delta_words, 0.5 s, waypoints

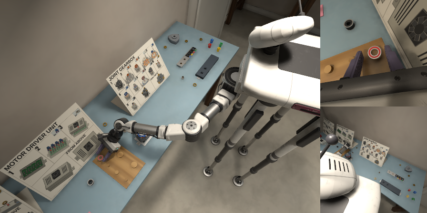R -331 1083 354, -55 63 -54, -70 0 71, 48. Base. Camera 1968, -1 85 53, 100 1 0

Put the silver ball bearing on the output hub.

R left 4 down 4 near 5 tipaway 0 close 23 B500500500
